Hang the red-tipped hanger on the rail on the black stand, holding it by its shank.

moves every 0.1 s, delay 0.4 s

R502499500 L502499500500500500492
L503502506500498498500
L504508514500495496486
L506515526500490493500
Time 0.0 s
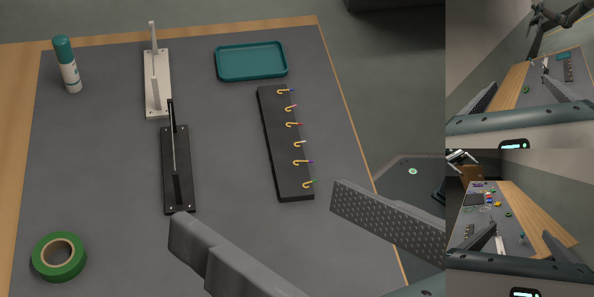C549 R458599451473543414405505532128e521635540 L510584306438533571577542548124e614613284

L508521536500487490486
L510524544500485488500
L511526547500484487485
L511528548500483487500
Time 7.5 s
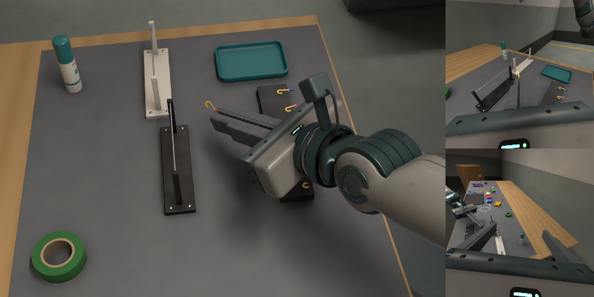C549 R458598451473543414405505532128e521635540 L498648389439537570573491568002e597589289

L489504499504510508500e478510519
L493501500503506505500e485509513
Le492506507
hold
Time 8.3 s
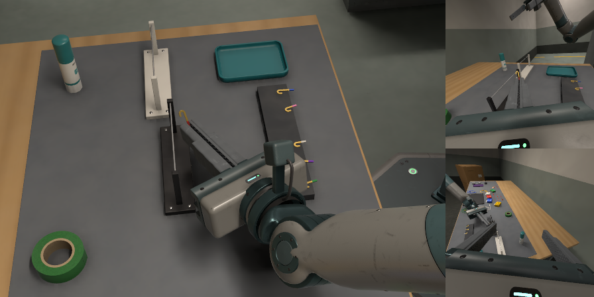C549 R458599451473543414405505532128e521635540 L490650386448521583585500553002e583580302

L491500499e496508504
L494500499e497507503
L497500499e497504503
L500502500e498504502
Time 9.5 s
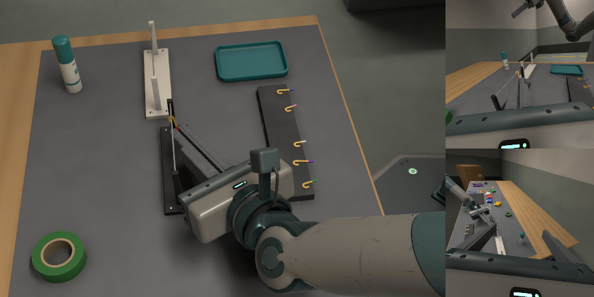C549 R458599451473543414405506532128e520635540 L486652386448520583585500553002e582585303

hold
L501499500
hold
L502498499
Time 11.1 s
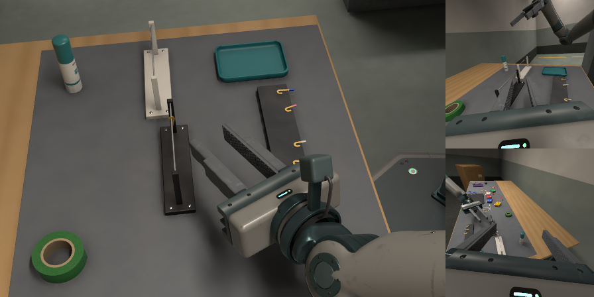C549 R458599451473543414405505532128e521635540 L500640375448521583585500553045e594573292

hold
hold
hold
hold
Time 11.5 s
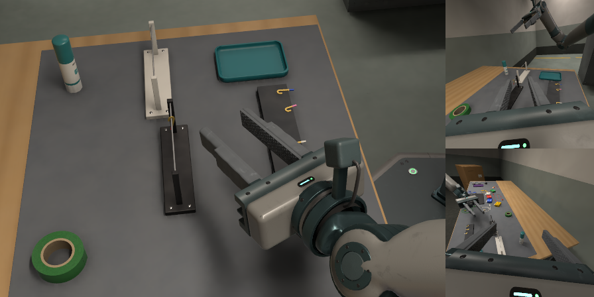C549 R458599451473543414405506532128e521635540 L502634373448521583585500553045e598567290

hold
hold
hold
hold
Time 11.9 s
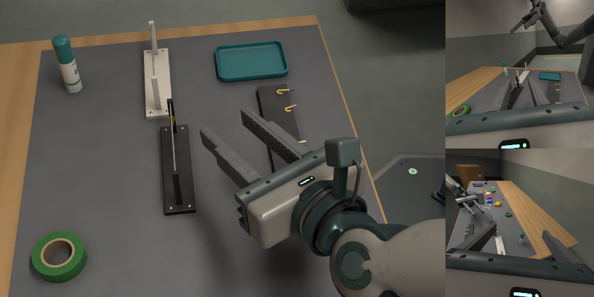C549 R458599451473543414405506532128e521635540 L502634373448520583585500553045e598567291

hold
hold
hold
hold
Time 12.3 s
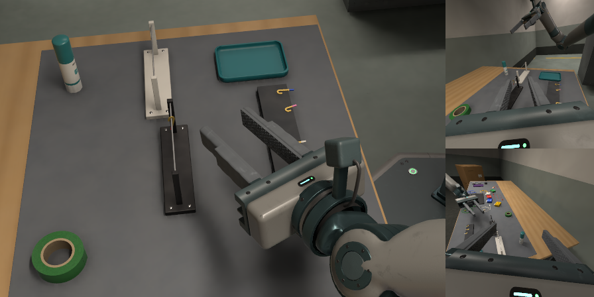C549 R458599451473543414405506532128e521635540 L502634373448520583585500553045e598567291

done
